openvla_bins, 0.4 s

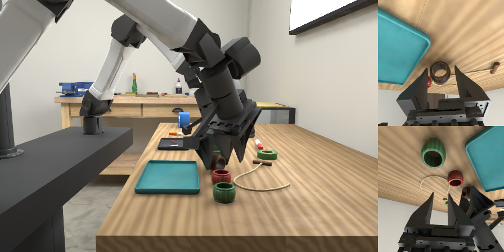R 96 65 640, 39 74 55, -72 -12 68, 34. L 73 99 780, 30 93 -21, 77 -10 63, 64. Camera 242, 1 -99 -16

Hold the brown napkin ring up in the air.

128 128 128 128 128 128 115 129 131 127 127 129 128 200
